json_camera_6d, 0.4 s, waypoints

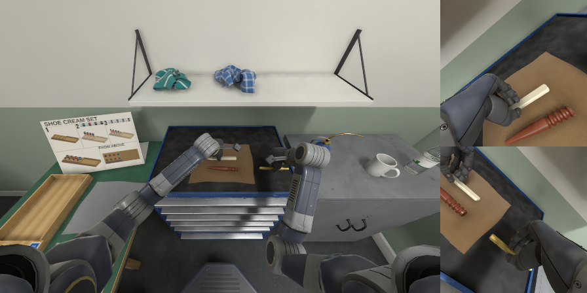R 232 90 645, 0 70 72, -11 -71 69, 9, tips 15 33 125, 21 57 125, 4 56 125, -13 53 122, -28 54 109. L -2 48 719, 9 65 75, -8 76 -65, 11, tips 15 -31 124, 21 -56 126, 4 -59 126, -12 -53 121, -28 -53 110. Base. Head 0 46. Camera 1549, 0 -70 -72
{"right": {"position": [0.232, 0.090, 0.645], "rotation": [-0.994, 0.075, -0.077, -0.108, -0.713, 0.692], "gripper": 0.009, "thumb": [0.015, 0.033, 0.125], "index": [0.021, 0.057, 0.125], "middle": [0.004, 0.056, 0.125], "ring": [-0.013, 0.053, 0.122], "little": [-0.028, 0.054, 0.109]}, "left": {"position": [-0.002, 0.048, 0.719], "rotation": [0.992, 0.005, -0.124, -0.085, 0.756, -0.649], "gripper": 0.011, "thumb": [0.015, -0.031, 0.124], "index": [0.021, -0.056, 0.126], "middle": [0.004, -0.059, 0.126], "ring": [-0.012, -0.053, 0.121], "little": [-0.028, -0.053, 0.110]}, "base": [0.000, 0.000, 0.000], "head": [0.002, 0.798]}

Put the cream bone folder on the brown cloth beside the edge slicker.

{"right": {"position": [0.232, 0.090, 0.645], "rotation": [-0.994, 0.076, -0.076, -0.108, -0.713, 0.693], "gripper": 0.000, "thumb": [0.013, 0.049, 0.119], "index": [0.020, 0.049, 0.123], "middle": [0.004, 0.048, 0.121], "ring": [-0.012, 0.051, 0.120], "little": [-0.028, 0.055, 0.109]}, "left": {"position": [-0.002, 0.054, 0.716], "rotation": [0.993, -0.004, -0.117, -0.074, 0.753, -0.654], "gripper": 0.000, "thumb": [0.017, -0.044, 0.120], "index": [0.021, -0.047, 0.123], "middle": [0.004, -0.052, 0.123], "ring": [-0.012, -0.053, 0.121], "little": [-0.028, -0.053, 0.110]}, "base": [0.000, 0.000, 0.000], "head": [0.003, 0.797]}
